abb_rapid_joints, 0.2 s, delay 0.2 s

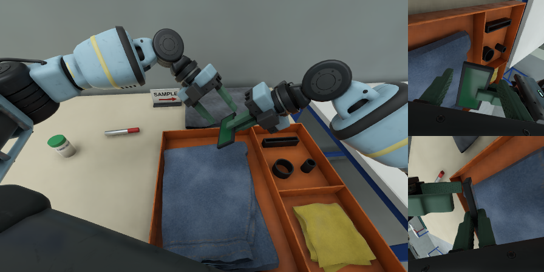R joints 102 25 -64 95 98 -71 59, 511 30 159, -7 70 -71, 7 -70 -71, 8. L joints 118 38 -84 88 124 -65 46, 548 71 164, -10 -71 -70, 7 -71 70, 70. Torso joints 377. Base. Head 16 48. Camera 201 21 457, 64 19 -74, 28 -96 0
T_ROB_R: MoveAbsJ [102.2,24.7,-63.6,95.4,98.1,-70.7,59.2], vmax, fine, tool0;
T_ROB_R: g_MoveTo 8.2;
T_ROB_L: MoveAbsJ [117.9,38.1,-84.2,88.4,124.3,-65.4,45.6], vmax, fine, tool0;
T_ROB_L: g_MoveTo 70.2;
Set_torso [376.8];
Set_base [0.0,0.0,0.0];
Set_head [16.1,48.1];

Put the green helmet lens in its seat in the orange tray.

T_ROB_R: MoveAbsJ [103.3,23.8,-63.6,92.7,99.8,-73.8,54.9], vmax, fine, tool0;
T_ROB_R: g_MoveTo 5.5;
T_ROB_L: MoveAbsJ [121.3,44.9,-83.1,91.1,123.1,-71.8,46.8], vmax, fine, tool0;
Set_head [15.9,48.1];
